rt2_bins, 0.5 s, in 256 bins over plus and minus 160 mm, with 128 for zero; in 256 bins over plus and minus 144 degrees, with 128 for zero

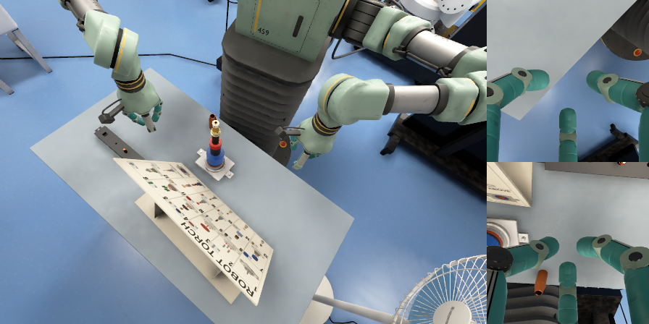R 486 -220 189, 0 0 -100, -65 -76 0, 20, tips 0 -18 147, 16 9 146, -16 9 147. L 396 202 200, -1 0 -100, -56 -83 1, 41, tips 0 28 146, 25 -14 146, -25 -14 146. Base. Camera 746 103 744, -43 -6 -90, -39 91 12

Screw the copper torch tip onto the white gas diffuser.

0 159 75 66 128 128 144 219 128 128 128 128 128 128 128 128 128 128 128 128 128 128 128 181 128 128 128 128 128 128 128 128 128 128 128 128
